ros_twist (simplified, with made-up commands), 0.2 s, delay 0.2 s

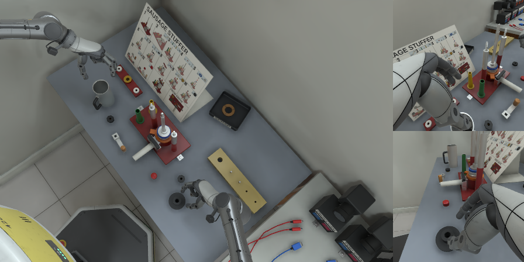R 458 -158 89, -51 31 -80, 51 86 0, 25, tips 14 22 134, 17 79 136, 6 47 80, -11 44 71. L 563 360 258, -26 -36 -90, -81 58 0, 79, tips 11 -3 134, 26 -99 136, 7 -99 135, -11 -44 71. Base. Camera 324 -217 1340, 27 15 -95, 65 -76 7

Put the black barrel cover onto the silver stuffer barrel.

right_twist: {linear: {x: -0.007, y: -0.002, z: -0.020}, angular: {x: 0.02, y: 0.00, z: 0.02}}
right_gripper: {position: 0.025}
right_thumb: {thumb_x: 0.000, thumb_y: 0.000, thumb_z: 0.000}
right_index: {index_x: 0.000, index_y: 0.000, index_z: 0.000}
right_middle: {middle_x: 0.000, middle_y: 0.000, middle_z: 0.000}
right_ring: {ring_x: 0.000, ring_y: 0.000, ring_z: 0.000}
left_twist: {linear: {x: -0.008, y: 0.034, z: -0.101}, angular: {x: 0.01, y: -0.01, z: 0.02}}
left_gripper: {position: 0.079}
left_thumb: {thumb_x: 0.000, thumb_y: 0.000, thumb_z: 0.000}
left_index: {index_x: 0.000, index_y: 0.000, index_z: 0.000}
left_middle: {middle_x: 0.000, middle_y: 0.000, middle_z: 0.000}
left_ring: {ring_x: 0.000, ring_y: 0.000, ring_z: 0.000}
cmd_vel: {linear: {x: 0.000, y: 0.000}, angular: {z: 0.00}}
